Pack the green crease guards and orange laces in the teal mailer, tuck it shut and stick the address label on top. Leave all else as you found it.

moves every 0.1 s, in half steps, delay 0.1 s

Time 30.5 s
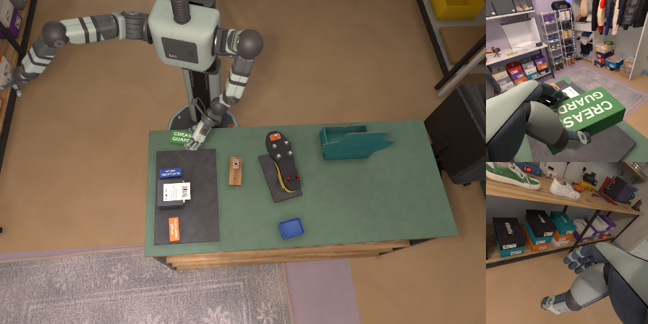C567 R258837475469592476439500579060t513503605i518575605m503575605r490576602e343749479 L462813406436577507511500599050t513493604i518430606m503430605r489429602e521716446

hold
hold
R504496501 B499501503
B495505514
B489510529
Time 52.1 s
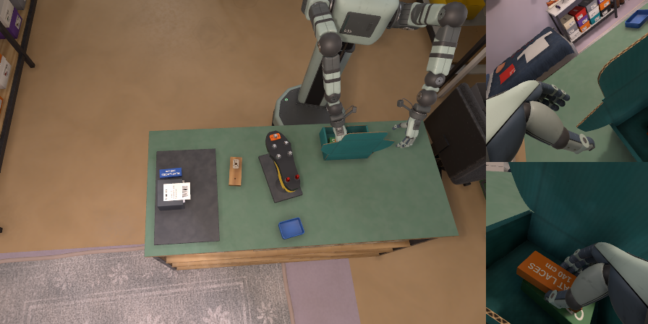C567 R644857428539592503507500400037t513511605i517561606m504561605r490561602e602754484 L684814414472595510488486598063t513498605i517423606m503424606r489424602e703718489

Rt500499500i500502500m500502500r500502500 Lt500496500i500503500
R499496504r500502500 Li500503500
R497474505t500495500i500505500m500505500r500506500 Lt500499500i500499500
R490448508t500493500i500510500m500509500r500510500 Lt500495500i500502500m500502500
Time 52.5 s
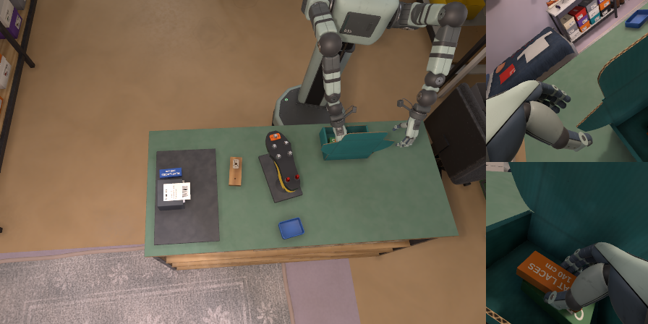C567 R644857428539592503507500400040t513510605i517563606m504563605r490563602e602753485 L684814414472595510488486598056t513495605i517426606m503427606r489427602e703718489

R478422511t500495500m500509500 Lt500499500m500500499
R468408512501500502500t500499500 Lt500498500i500501500m500501500
R444402508503500505500 Lt500502500i500501500m500499500
R422404504507502506500
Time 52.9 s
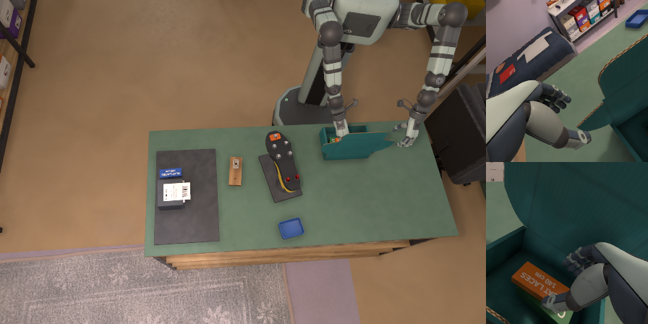C567 R639840430538592503507500400055t513505605i517572606m503572605r490572602e597736491 L684814414472595510488486598053t513492605i517427606m503428605r489427602e703718489

R407408500507502506500
R404412495508502508500
R409418478508502508500
R423426457508502508500
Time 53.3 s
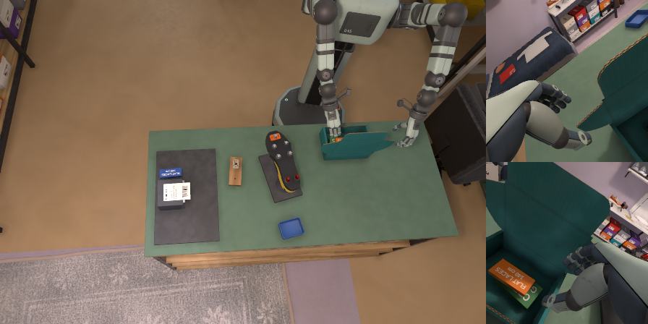C567 R619821429533594507505506400054t513505605i517572606m503572605r490573602e588723500 L684814414472595510488486598054t513494605i517427606m503427605r489427602e703718489

R451450433508502510500
R480476418508502510500
R502496422506502508500
R513504437505502503500
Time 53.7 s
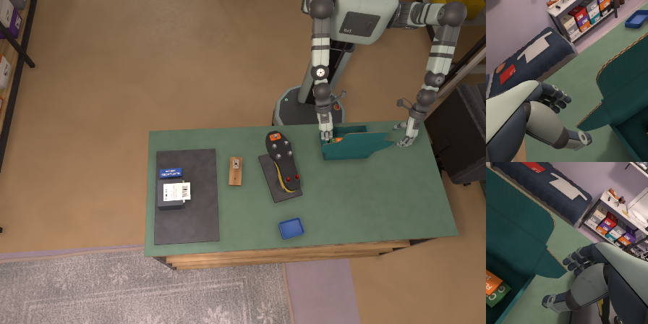C567 R610812415527595512503512401054t513505605i517572606m503572605r490573602e589729495 L684814414472595510488486598054t513494605i517427606m503427605r489427602e703718489

R511504468
hold
hold
R498496506498500501500
